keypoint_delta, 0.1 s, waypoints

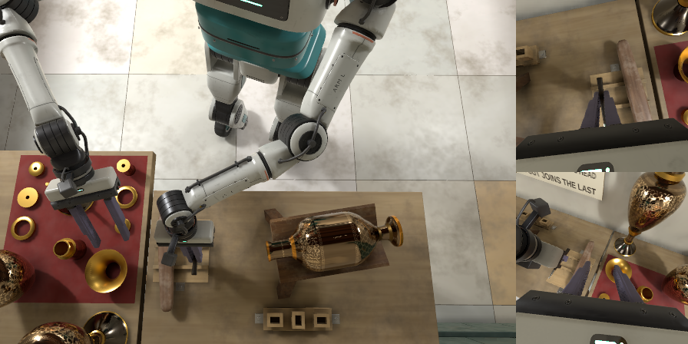R -338 814 61, 16 74 -65, -97 -1 -24, 56. L -169 956 22, 1 94 -35, -100 2 1, 11. Base. Camera 1007, 0 97 25, 100 0 0

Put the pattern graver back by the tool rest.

R496490501503499501503500499 L497528500506499499485501500 B500500500
